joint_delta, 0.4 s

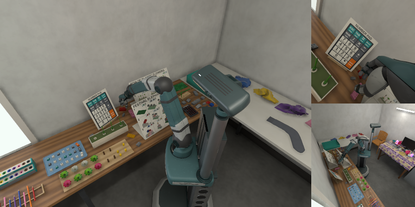R joints 43 20 108 16 0, 485 -376 218, 0 1 -100, 73 -69 -1, 26, tips 15 26 124, 24 67 125, 6 67 125. Torso joints 625. Base. Camera 151 690 1192, 6 -75 -66, -100 -6 -3

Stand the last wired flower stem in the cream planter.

R603499487524497500t500499500i500500500m500501500 B500500500
